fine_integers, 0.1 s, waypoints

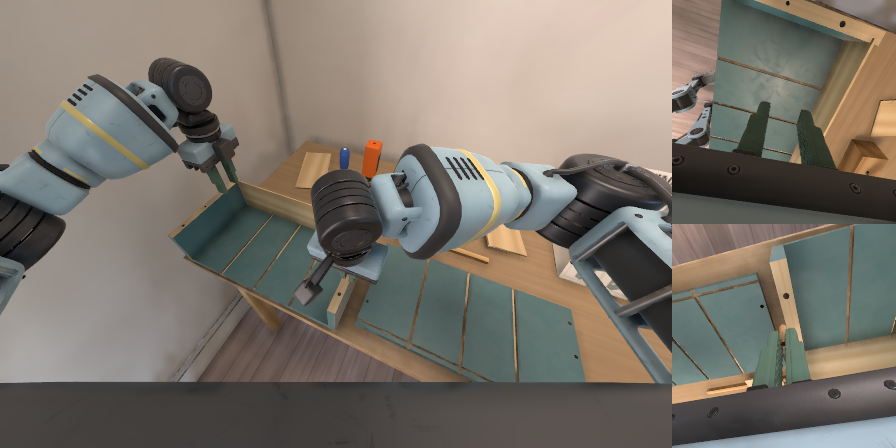R 385 -24 178, 16 -7 -99, 42 91 0, 6. L 602 259 218, 1 0 -100, 94 -35 0, 30. Base. Head 0 50. Camera 183 0 564, 64 0 -77, 0 -100 0
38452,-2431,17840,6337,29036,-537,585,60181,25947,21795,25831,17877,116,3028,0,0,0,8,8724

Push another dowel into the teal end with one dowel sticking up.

36884,-921,16756,6219,29088,-566,0,60212,25968,21817,25849,17920,137,3028,9,27,1,64,8754
